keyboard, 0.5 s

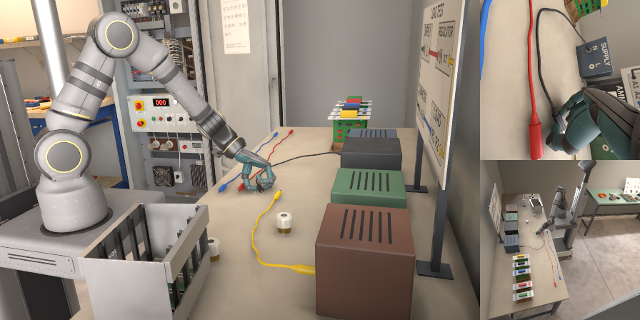R 28 372 881, 8 90 -43, 99 0 17, 7, tips 14 25 90, 15 52 91, 6 37 62. Base. Camera 372, -2 31 95, 100 7 0

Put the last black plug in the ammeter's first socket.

> x7 thumb 1 12 -6 index 3 -12 -7 middle 0 0 -2
